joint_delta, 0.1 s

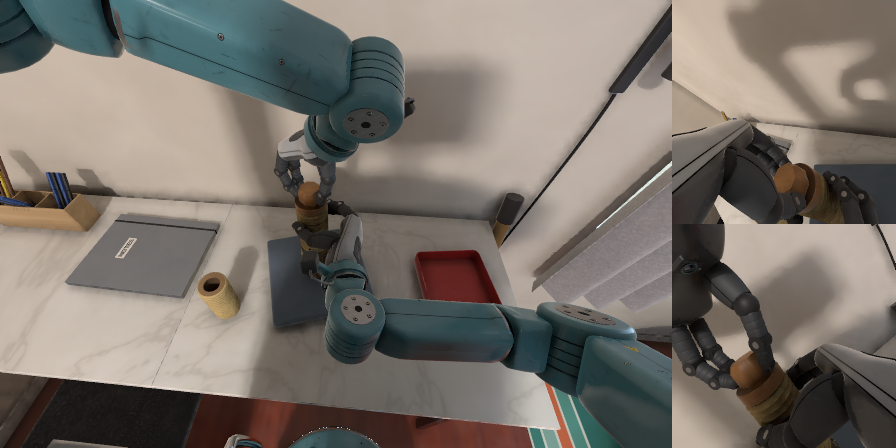R joints 53 13 -87 113 149 85 -19, 484 76 204, 62 74 -26, 77 -64 1, 48, tips 15 15 124, 21 76 125, 4 78 125. L joints 127 7 -116 99 93 -94 142, 483 76 266, 0 -1 -100, -54 -84 1, 27, tips 14 -25 124, 20 -69 125, 4 -67 124. Torso joints 281. Base. Head 5 50. Camera 155 6 582, 64 5 -77, 8 -100 0

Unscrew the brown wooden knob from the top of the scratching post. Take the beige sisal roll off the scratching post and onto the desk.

R501500501502501501499485t503539488i500473493m500484496 L479441484359622422637485t503480494i500514496m500503499 T499 B500500500
